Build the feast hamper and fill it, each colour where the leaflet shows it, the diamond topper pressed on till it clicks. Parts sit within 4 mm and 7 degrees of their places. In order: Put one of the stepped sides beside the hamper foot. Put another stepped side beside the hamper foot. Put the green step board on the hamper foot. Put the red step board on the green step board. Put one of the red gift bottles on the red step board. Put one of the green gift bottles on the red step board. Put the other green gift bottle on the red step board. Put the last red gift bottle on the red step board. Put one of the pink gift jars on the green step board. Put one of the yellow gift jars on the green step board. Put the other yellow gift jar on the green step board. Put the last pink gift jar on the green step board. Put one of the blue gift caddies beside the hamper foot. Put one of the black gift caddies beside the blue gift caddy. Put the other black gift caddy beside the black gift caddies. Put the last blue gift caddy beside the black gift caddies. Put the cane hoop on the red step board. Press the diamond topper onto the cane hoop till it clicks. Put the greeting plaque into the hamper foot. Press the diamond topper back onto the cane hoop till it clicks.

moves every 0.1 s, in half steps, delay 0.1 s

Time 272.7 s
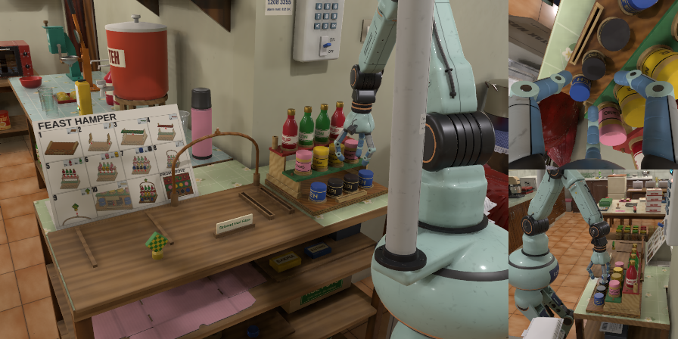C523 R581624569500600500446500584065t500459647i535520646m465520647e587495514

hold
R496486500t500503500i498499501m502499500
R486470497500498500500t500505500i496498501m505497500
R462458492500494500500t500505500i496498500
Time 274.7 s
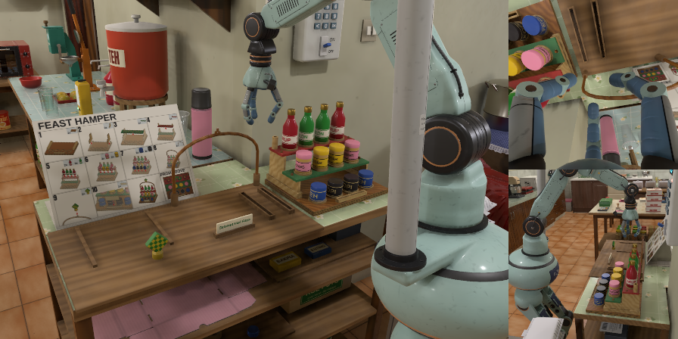C523 R502589554500600500401501515052t500466646i529517646m471517646e562494499

R401482492502474501500
R405500505499480502500
R418520519499486502500
R443530523
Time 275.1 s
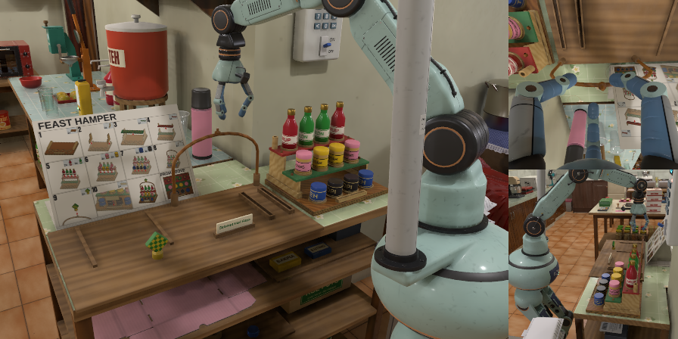C523 R481587554501600500400501498052t500466646i529517646m471517646e550504502

R472526519
R492514512
hold
R500502500500498500500
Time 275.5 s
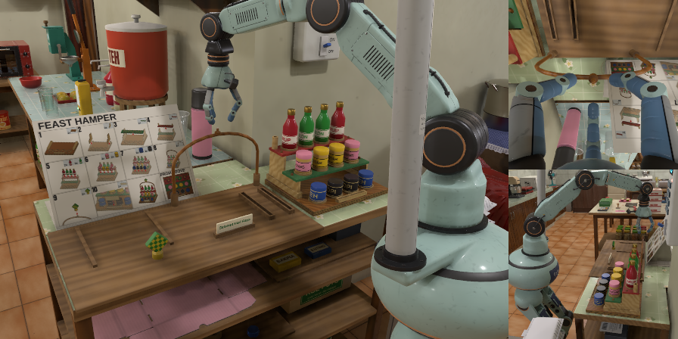C523 R475592557500600500400500496052t500466646i529517646m471517646e543512506

hold
hold
hold
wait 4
R501514498t500504500i496498500m504497500
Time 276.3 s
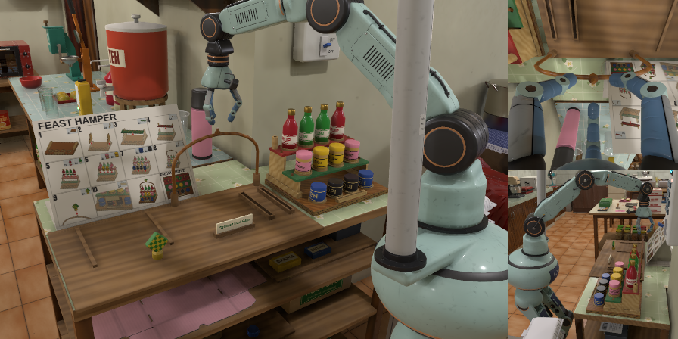C523 R475592557500600500400500495052t500466646i529517646m471517646e543512506

R500530496502502501500
R499538497t500504500
R500536500t500504500i496498500m504498500
R502534501t500504500m504498500
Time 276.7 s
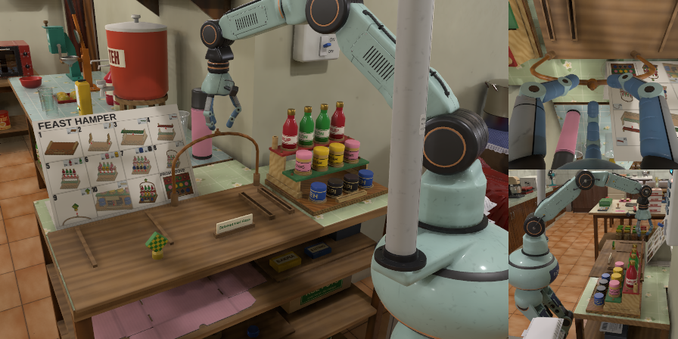C523 R475597557500600500400500496044t500470646i526515646m474515646e543513506

R500528500t500504500i496498500m504498500
R500518500t500504500i496498500m504498500
Rt500504500m504498500
Rt500504500i496498500m504498500
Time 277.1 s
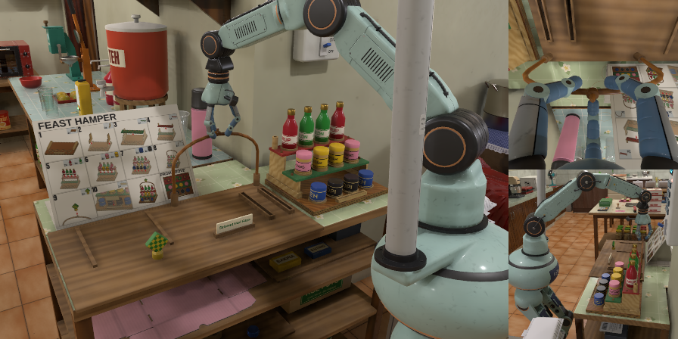C523 R475603557500600500400500496034t500474646i522513646m478512646e542514507

Rt500504500i496498500m504498500
Rt500504500i496498500m504498500
Rt500504500i496498500m504498500
Rt500504500i496498500m504497500
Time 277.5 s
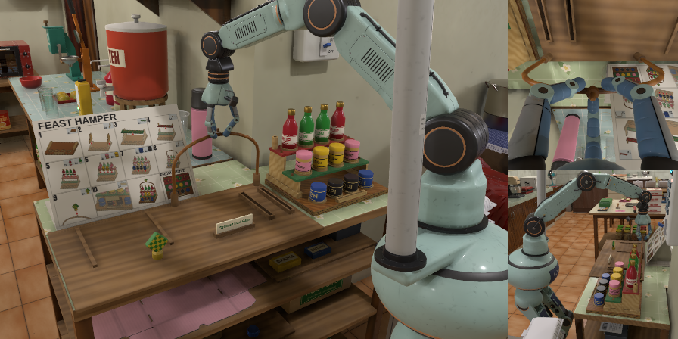C523 R475603557500600501400500496025t500479646i518511646m483510647e542514507

Rt500504500i496498500m504497500
Rt500504500i496497500m500500499
Rt500505500i496497500m500500499
Rt500505500i495497500
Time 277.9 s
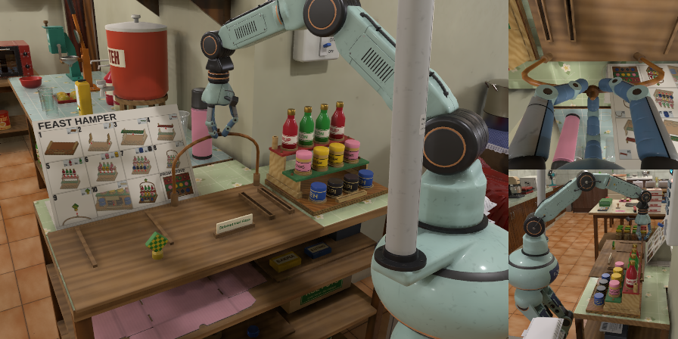C523 R475603557500600501400500496018t500483647i515508647m485509647e542514507

Rt500505500i495498500
Rt500506500i495497500
Rt500500499i494497499m501499499
Rt500503498i496498498m504497498
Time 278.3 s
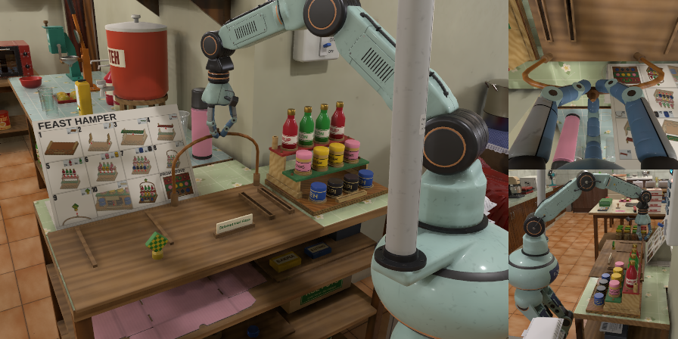C523 R475603557500600501400500496014t500488648i511506648m482511647e542514507

Rt500505497i495498496m507496497
Ri496499497
Rm506497498
Rt500504499m506496498
Ri495498498
hold
R500498500
R500490500
R500478500
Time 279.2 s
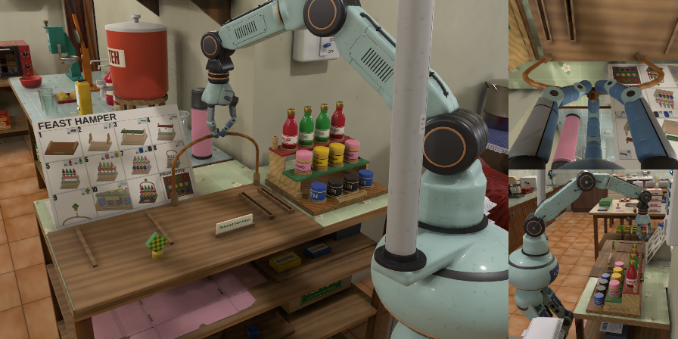C523 R475603557500600501400500496013t500489647i510505647m483511647e542514507

R500470500
R500464500
R500460500
R498456504
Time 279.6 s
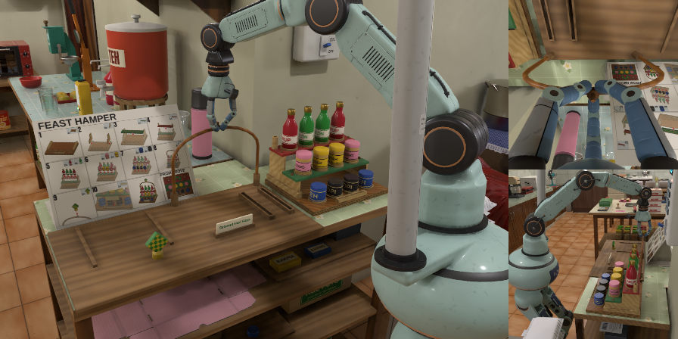C523 R475597557500600501400500496013t500489647i510505647m483511647e543513506

R498458521
R502456544
R526456558
R554452561
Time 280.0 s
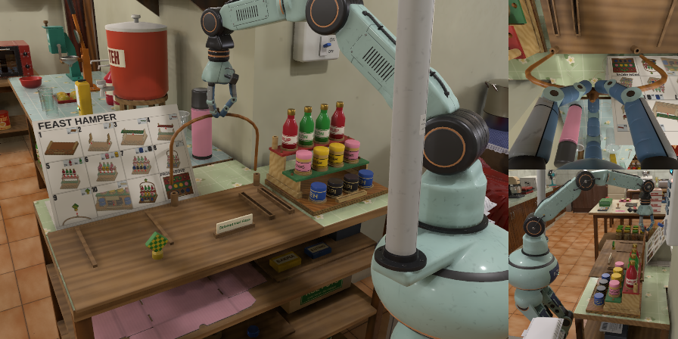C523 R475587561500600500400500496013t500489647i510506647m482511647e543514508

R574456558
R581458553
R584462552
R584462552
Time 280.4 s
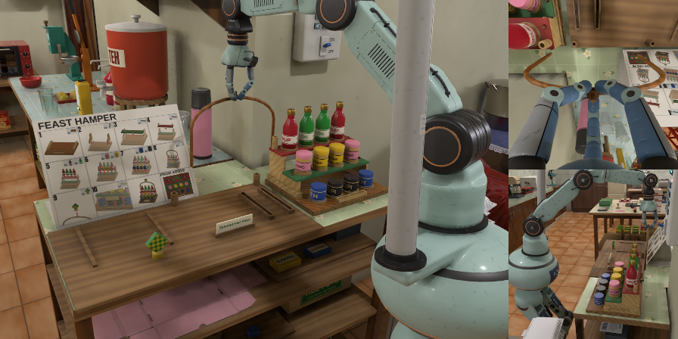C523 R490578574499600500400499496013t500489647i510506647m482511647e551510512

R585462553i496499498m506495497
R586464551
R585462550
R585462550
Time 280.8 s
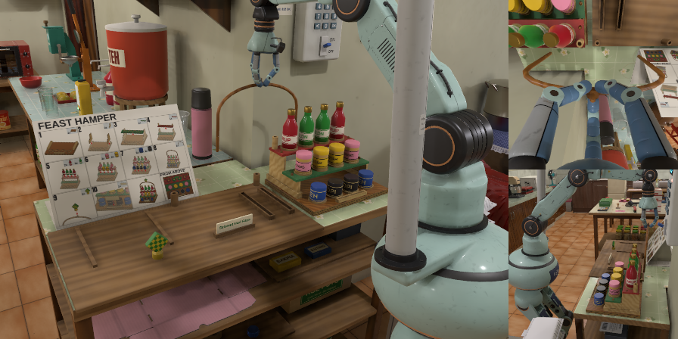C523 R508570585499600500400499496013t500489647i509506647m482510647e560506515

R584462552
R585462553
R588464552
R589470545
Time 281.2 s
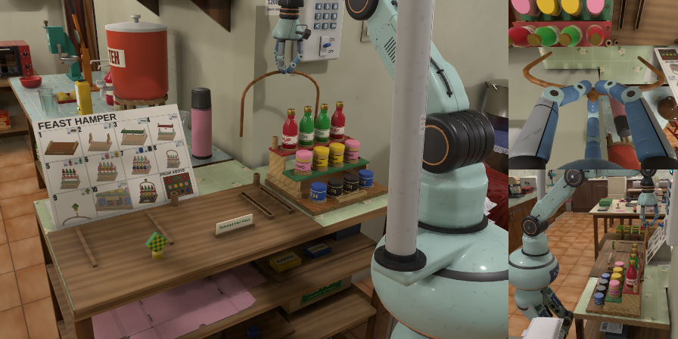C523 R527561596499600500400499496013t500489647i509506647m482510647e568506520

R589480528
R582494506
R557506489
R534512482
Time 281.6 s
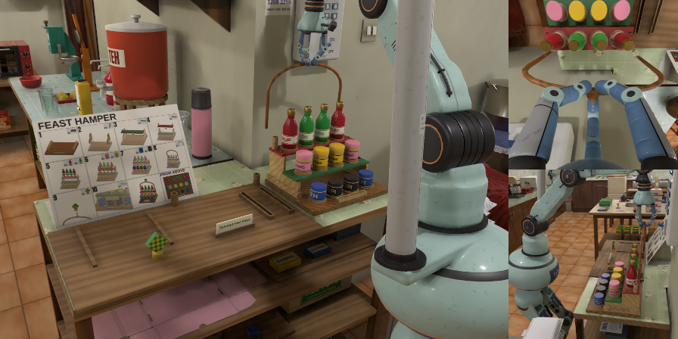C523 R546557602499600500400499496013t500489647i509506647m482510647e576504521

R514508487
hold
Rm507496497
hold
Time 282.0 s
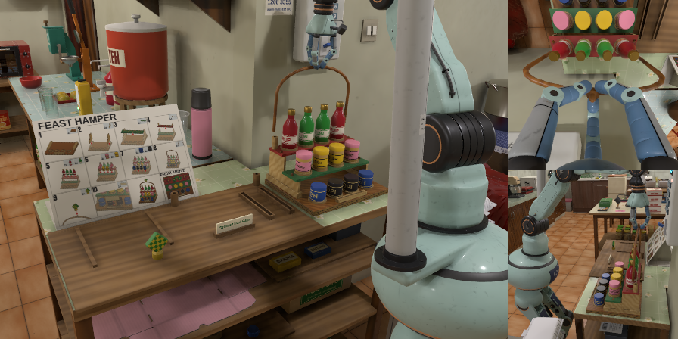C523 R550559600499600500400499496013t500489647i509506647m482510647e579500517

R500502500501500498500
R498508499504494497500
R494512499505488496500
R494510499505492496500
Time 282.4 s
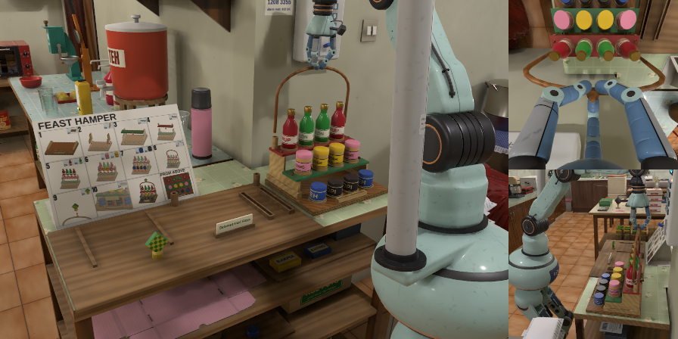C523 R550559600500600502400501494013t500489647i509506647m482510647e578499517

hold
hold
hold
hold
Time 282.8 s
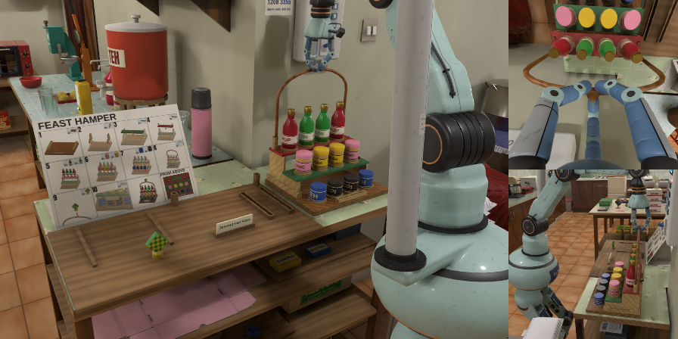C523 R549561600502600504400503491013t500489647i510506647m482511647e578499516

R498500499
R498502499
R498504499
R500508500
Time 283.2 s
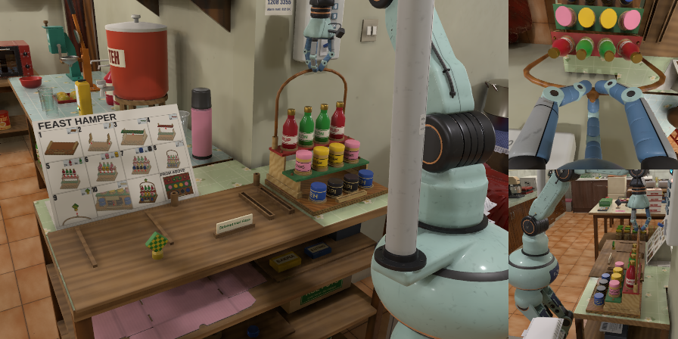C523 R549561600502600504400503491013t500489647i510506647m482511647e578499516

R500510500
R500508500
hold
hold
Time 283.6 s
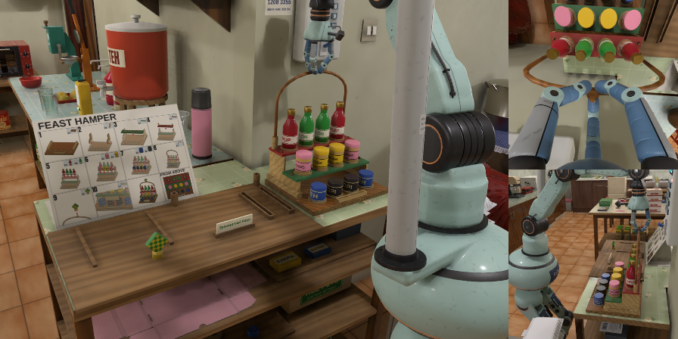C523 R549563600502600503400503491013t500489647i509506647m482511647e578499516

hold
R502508501499502502500
R504516502
R503522499
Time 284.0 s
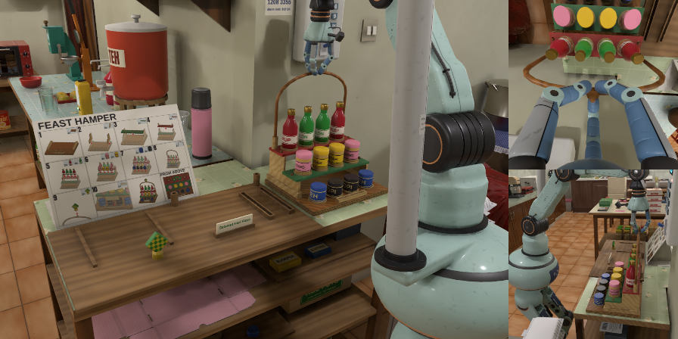C523 R549564600502600503400502492013t500489647i510506647m482511647e578499516

R501526498
R500526500
R500526500
R500518500
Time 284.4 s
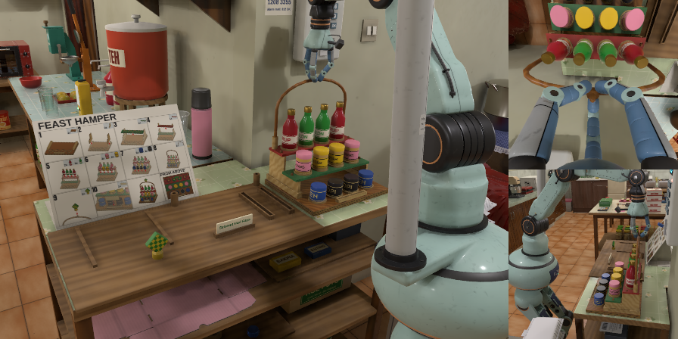C523 R550569600502600503400502492013t500489647i510506647m482511647e578499516

R500512500
R500506500
hold
hold
Rt500502499i498499499m504498498
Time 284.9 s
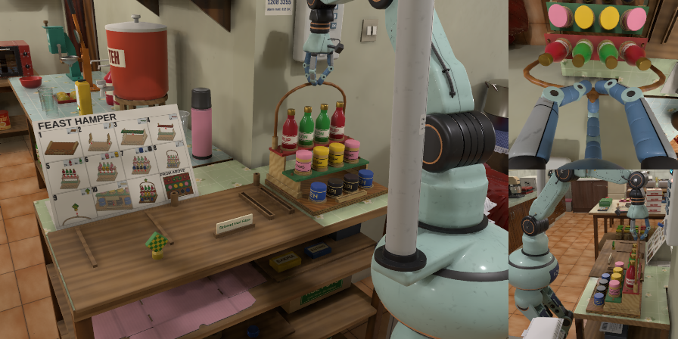C523 R550572600502600503400502492013t500488647i510506647m482511647e578499516

R500500500t500501500i500500501m501500500
Rt500498500i502501500m498501500
Rt500495500i504502500m496502500
R499500502t500487499i511506499m491505499
Rt500480499i517510499m485508499
R500498500t500484500i514508500m491505500
Rt500492500m498501500
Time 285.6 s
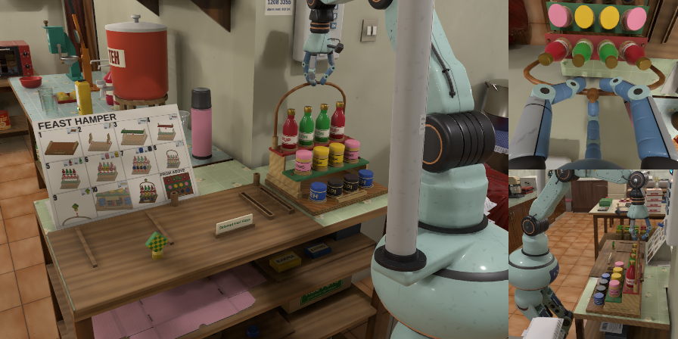C523 R550572600502600503400502492034t500476647i519511647m474515647e578499516

R500486500
R500472500
R496462494
R491462487
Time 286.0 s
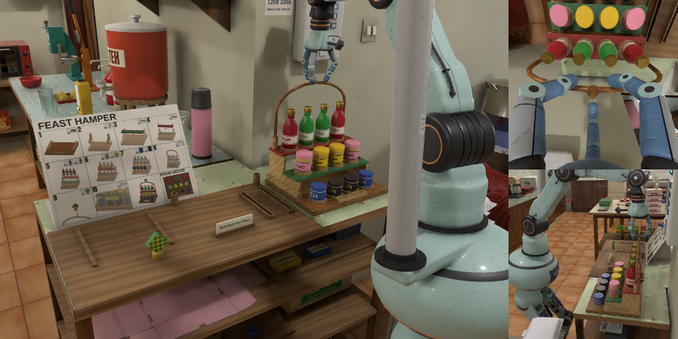C523 R550569600502600503400502492048t500468647i527516647m471517647e578499516

R473480466500502500500
R452504444500504500500
R440522429500506500500
R437534425499510502500
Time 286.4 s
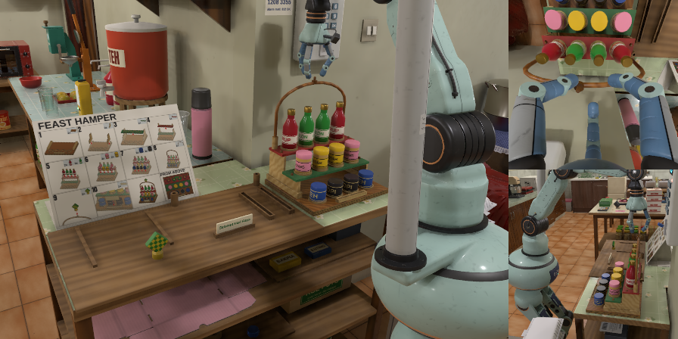C523 R544564593502600503400502493048t500468647i527516647m472516647e577495511

R438538423499516502500
R436538423499518502500
R436538423499520502500
R434540422497522501500
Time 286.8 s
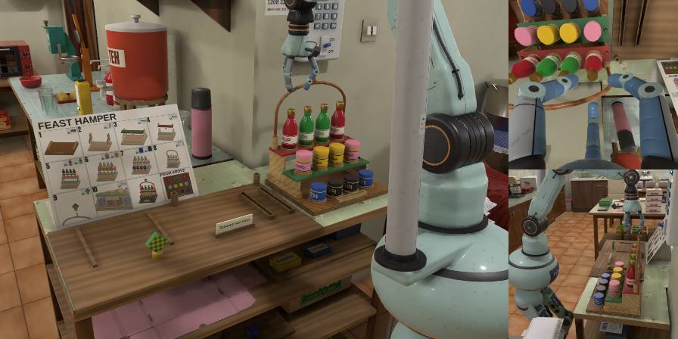C523 R530572576502600503400501503048t500468647i527516647m472516647e574491502

R434540422497524501500
R436540423499524502500
R436540423499524502500
R436540423498522504500
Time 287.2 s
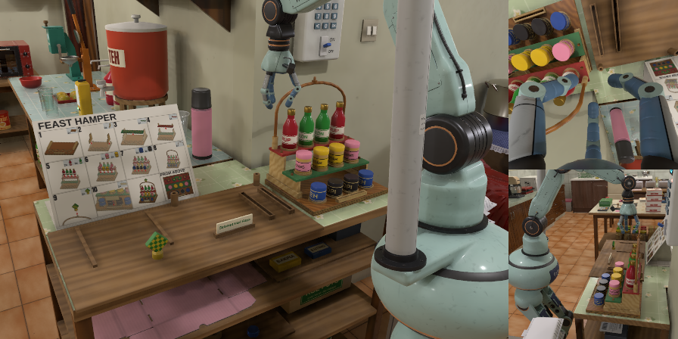C523 R516581559502600503402501521048t500468647i527516647m472516647e570490496

R434540422498522504500
R434540422499524502500
R436540423497524501500
R436540423497522501500
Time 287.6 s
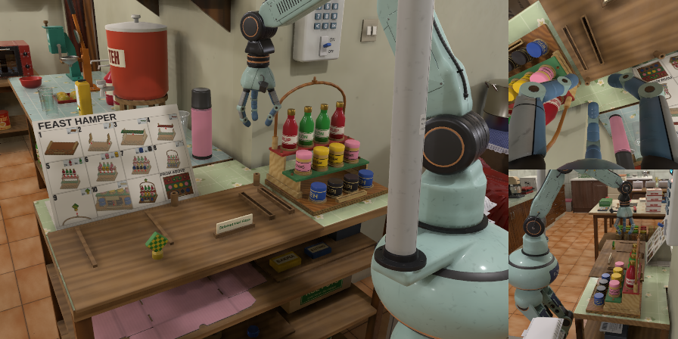C523 R501590542502600502407501538048t500468647i527516647m472516647e563491493

R435538424499522502500
R436540423498524504500
R436540423498524504500
R436540423499524502500
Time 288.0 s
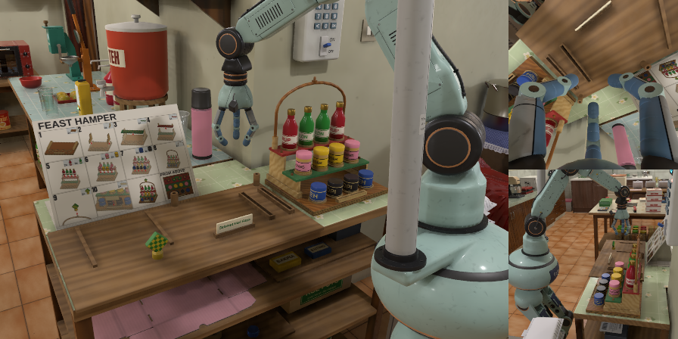C523 R487599525501600501416501554048t500468647i527516647m472516647e555494490

R434540422499522502500
R436540423498522504500
R436540423498524504500
R436538423499524502500
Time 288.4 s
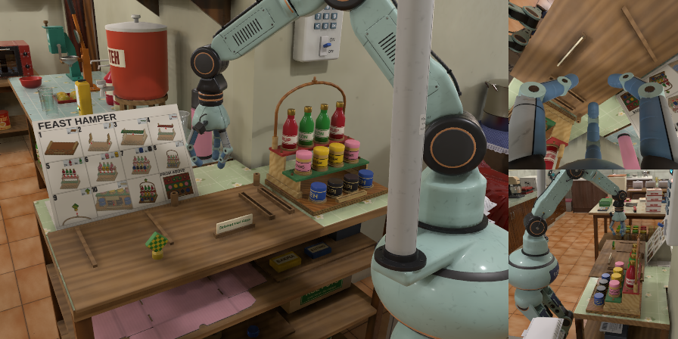C523 R473607508501600501426500568048t500468647i527516647m472516647e544500486

R436540423499522502500
R434540422499520502500
R435540420497516501500
R438542423497514501500
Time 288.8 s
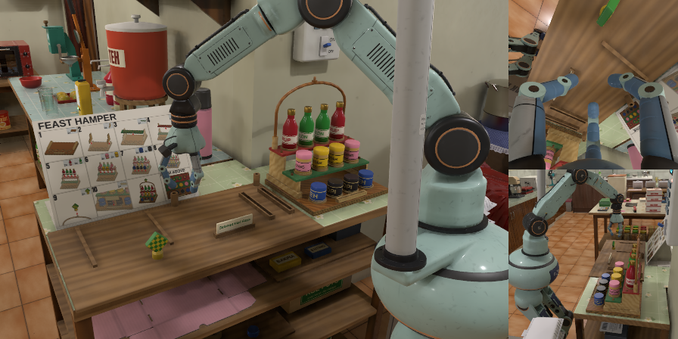C523 R459616492501600501439500579048t500468647i527516647m472516647e532509480

R442546430499510502500
R449550438501506503500
R467546459
R483534480499502502500
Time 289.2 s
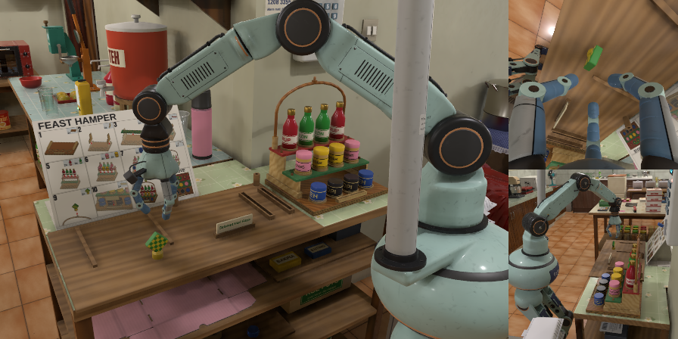C523 R446626476501600500445500584048t500468647i527516647m472516647e522521473

R495518493
R498508499499500502500
hold
hold
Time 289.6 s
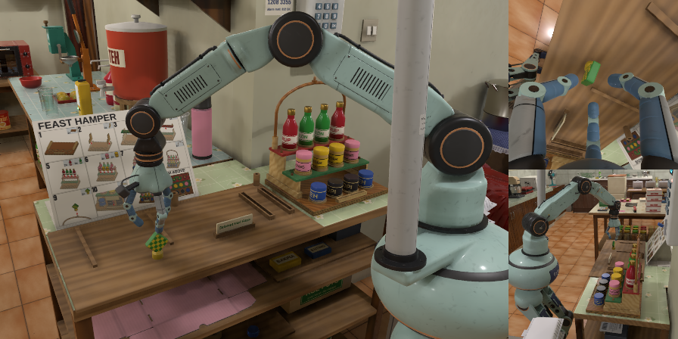C523 R444631473500600500446500584048t500468647i527516647m472516647e519525471

R504508502t500506500i495497500m505497500
R505520503
R504528502t500506500m505497500
R500532500t500506500i495497500m505497500
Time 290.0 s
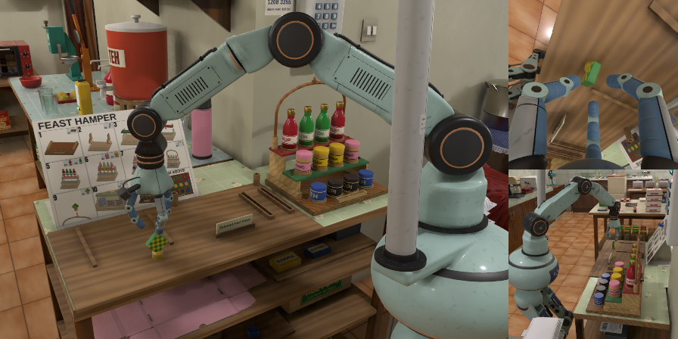C523 R444633474500600500446500584040t500472647i524514647m475515647e519526472

R500532500t500505500i495497500m505497500
R500530500t500505500i495497500m505497500
R500526500t500505500i495497500m505497500
R500522500t500505500i495497500m505497500
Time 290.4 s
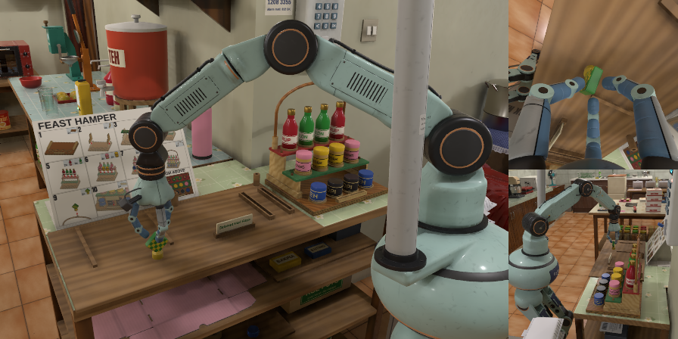C523 R444640474500600500446500584028t500479647i519511647m480511647e517529472

R500512500t500503500i495497500m505497500
Rt500500499i500499499m505497499
Rm505496499
Rm505496499
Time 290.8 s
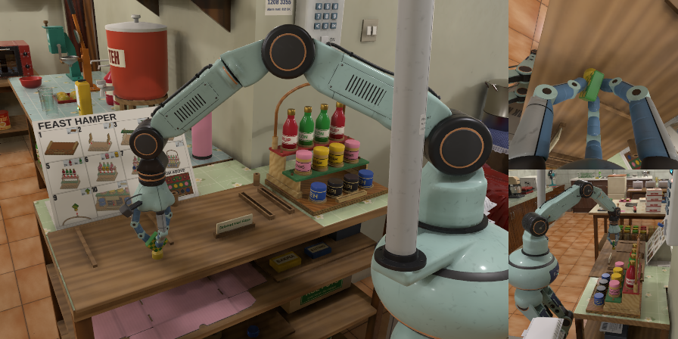C523 R445643474500600500446500584021t500480647i515510647m485510647e516531472

Rm505496500
Rt500501500m505496499
Rm506495499
Rm507495499
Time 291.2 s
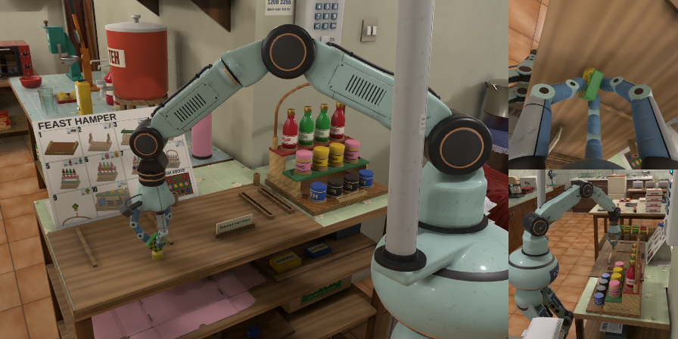C523 R445643474500600500446500584020t500479647i516509646m488508648e516531472

Rm504496498
Rt500512495i489494495m513491491
Rt500521489i477487485m524485480
Rt500528484i471483478m531480472
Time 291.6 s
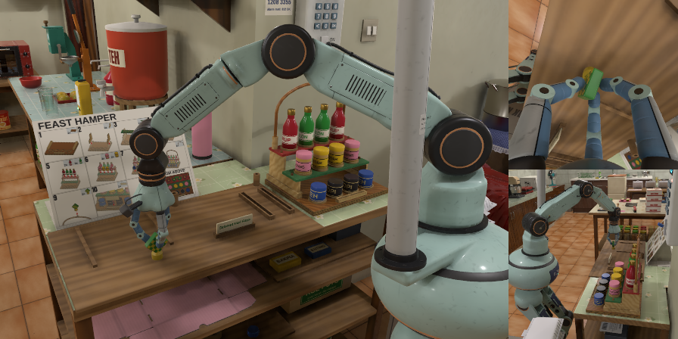C523 R445643474500600500446500584016t500479647i514508645m492507647e516531472

Rt500527484i478486483m525479476
Ri478486482m522479478
hold
R500498500t500526485
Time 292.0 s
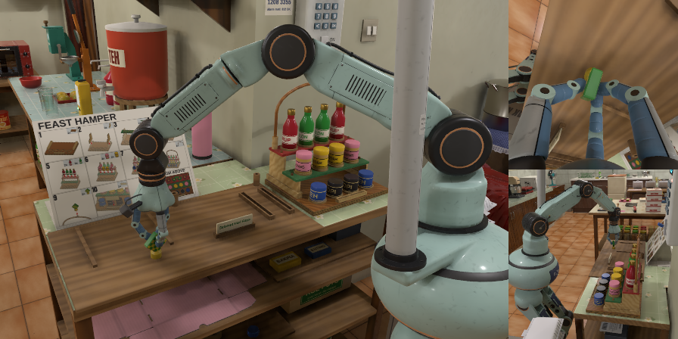C523 R445643474500600500446500584009t500481646i509506643m498507644e516531472

R501484503
R505468507
R522450527m521478478
R539440547
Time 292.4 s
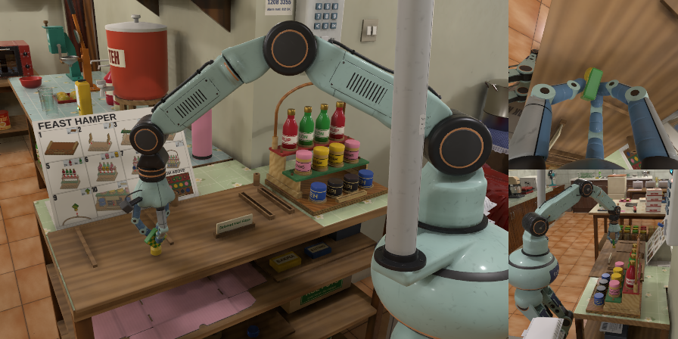C523 R445639474500600500446500584009t500481646i509506643m498507644e518528472

R551438562
R557444569m520477478
R558446575
R558448575
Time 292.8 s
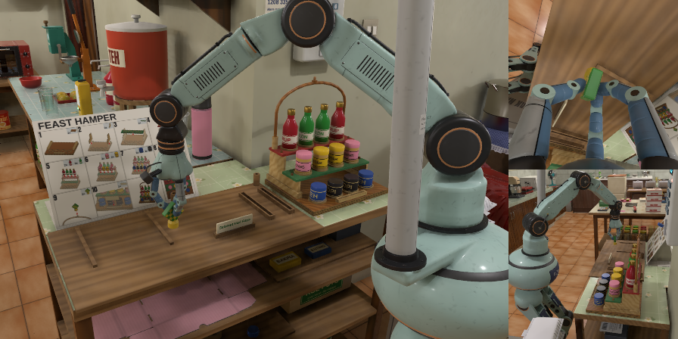C523 R455626487499600500446500584009t500481646i508506643m498507644e527515478

R560448576
R560448576
R558450575m519476479
R559450573
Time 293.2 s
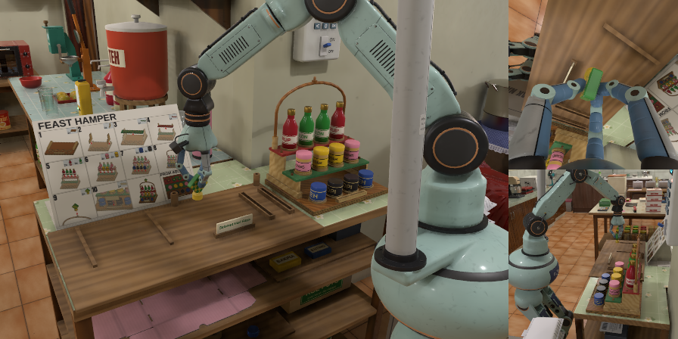C523 R468615503499600500446500584009t500481646i508506643m498507644e539504485

R561448574
R560446576
R558448575
R558448575t501527485m519475479
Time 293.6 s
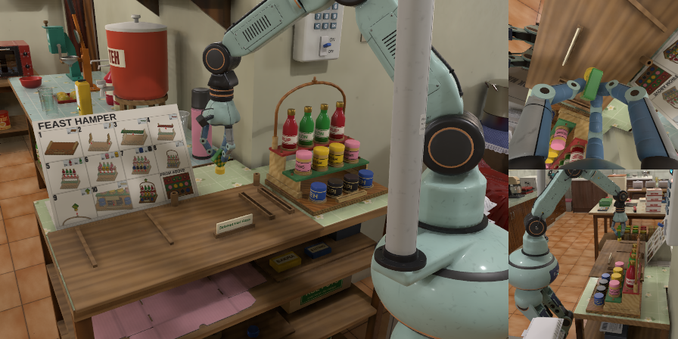C523 R482604519499600500446500584008t500481646i508506643m498507644e551497489

R559450573
R561448574
R560448576
R558448575t501527484m518474479
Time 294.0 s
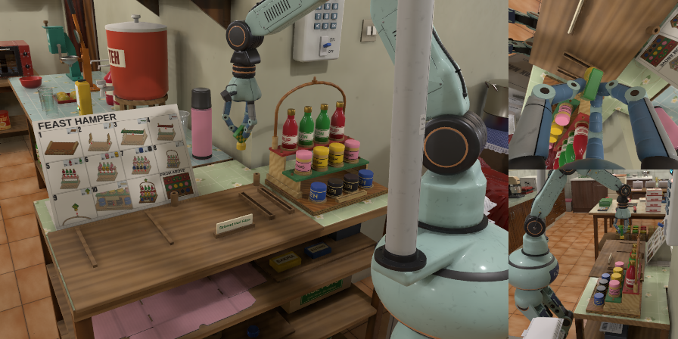C523 R495592535499600499446500584008t500481646i508506643m497507645e561492492

R558448575
R559450573
R559450573
R560448576
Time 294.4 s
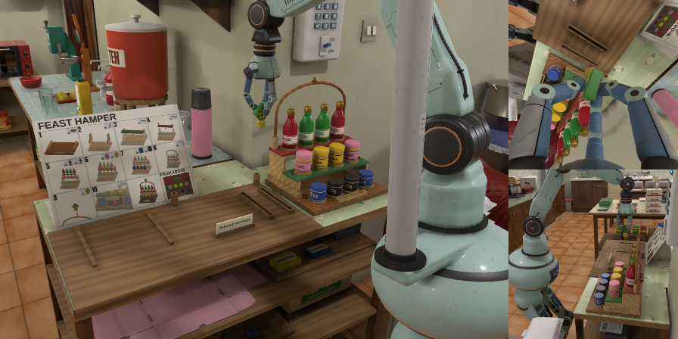C523 R508581551499600499446500584008t500481646i508506643m497507645e568490495

R559448573
R559448573t501527484m517474479
R559450573501500498500
R560450576
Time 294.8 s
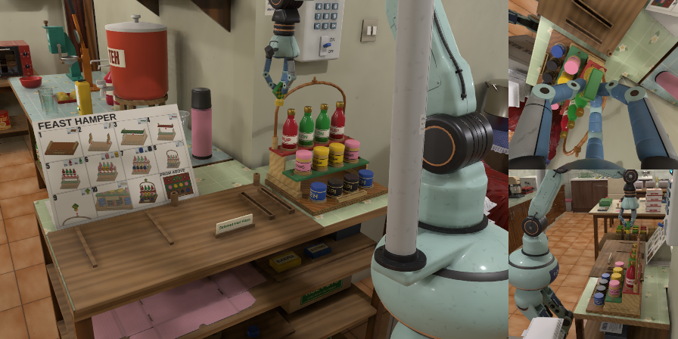C523 R521569567499600499446500584008t500481646i508506642m497507645e572490499

R558448575
R559450573t501527484m516474480
R559450573t501527484
R559452573t501527484
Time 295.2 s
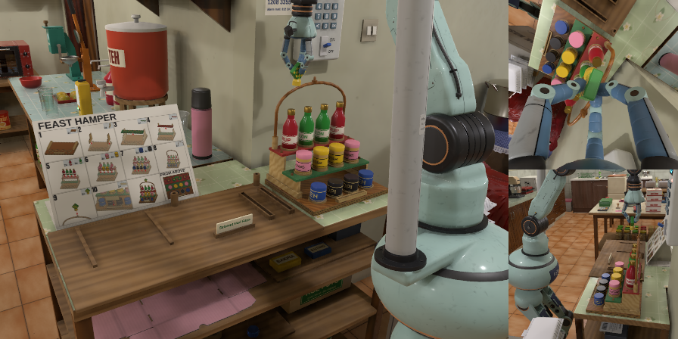C523 R534558583499600499446500584008t500481646i508506642m497507645e575493507

R558458572t501527484
R553468568t501527484
R538490549t501527484m516473481
R521512529t501528484
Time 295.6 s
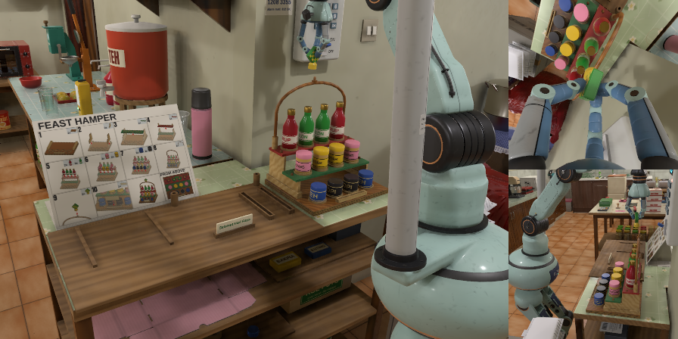C523 R547549599499600499446500584008t500481646i507506642m497507645e577501519

R508512511t501528484m515473481
Rt501528484m516473480
Rt501528484
Rt501528484
